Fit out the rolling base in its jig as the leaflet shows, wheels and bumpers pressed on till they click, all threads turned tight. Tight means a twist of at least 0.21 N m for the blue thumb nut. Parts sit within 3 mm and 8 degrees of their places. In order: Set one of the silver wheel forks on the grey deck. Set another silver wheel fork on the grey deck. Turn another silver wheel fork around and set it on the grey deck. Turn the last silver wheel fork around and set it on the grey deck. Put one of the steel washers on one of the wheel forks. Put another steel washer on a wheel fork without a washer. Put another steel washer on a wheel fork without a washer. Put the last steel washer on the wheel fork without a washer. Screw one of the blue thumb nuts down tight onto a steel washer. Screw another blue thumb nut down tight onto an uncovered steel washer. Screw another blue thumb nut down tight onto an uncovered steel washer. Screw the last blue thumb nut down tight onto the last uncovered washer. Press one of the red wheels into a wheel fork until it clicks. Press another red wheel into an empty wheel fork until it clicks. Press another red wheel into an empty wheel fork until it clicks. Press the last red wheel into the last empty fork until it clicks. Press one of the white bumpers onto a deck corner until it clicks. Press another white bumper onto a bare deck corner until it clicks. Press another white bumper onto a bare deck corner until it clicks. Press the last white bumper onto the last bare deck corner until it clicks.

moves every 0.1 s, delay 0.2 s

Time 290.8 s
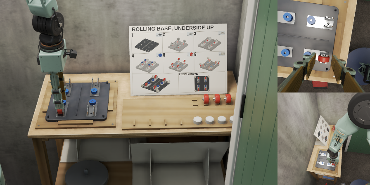C536 R410761609500600500498500400050e395563576

R556501506
R556501505
R555500505500499498500
R557501505
R556501506
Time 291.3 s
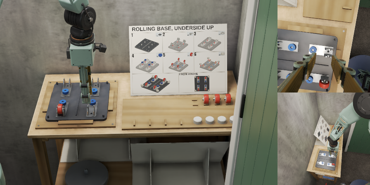C536 R437757613498600500498500400050e411566571

R556501505
R556501505
R556501505
R556501506
R556501506
